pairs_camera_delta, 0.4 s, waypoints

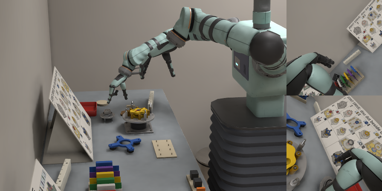R -117 18 2148, 0 96 29, -80 17 -57, 58, tips 13 -9 104, 13 87 105, 6 36 63. L 46 -67 1531, -1 94 34, 99 -3 11, 81, tips 13 10 103, 18 -89 104, 3 -90 105. Base. Camera 859, 0 -94 -34

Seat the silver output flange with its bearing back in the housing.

R: position x=+71 y=-9 z=-52 rotation rx=-4.9 ry=-29.6 rz=-12.8 thumb thumb_x=+0 thumb_y=+0 thumb_z=+1 index index_x=+0 index_y=+2 index_z=+0 middle middle_x=+0 middle_y=+0 middle_z=+0 | L: position x=+0 y=+0 z=+0 rotation rx=+0.0 ry=+0.0 rz=+0.0 | base forward=+0 left=+0 turn_left=+0.0
